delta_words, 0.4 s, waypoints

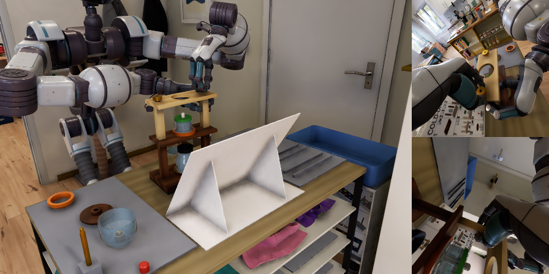R -21 341 1114, 56 25 -79, 81 0 58, 18, tips 20 37 153, 28 75 154, 5 75 154. L -15 261 1107, 1 100 0, 50 -1 86, 20, tips 22 -38 153, 34 -80 154, 9 -77 153. Base. Camera 588, -1 38 93, 100 3 0

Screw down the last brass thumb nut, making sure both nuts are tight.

R right 0 tipaway 0 close 15t505533488i501476490m501487495 L near 2 cw 29 tipleft 1 open 1t500501500i500499500m500499500 B500500500
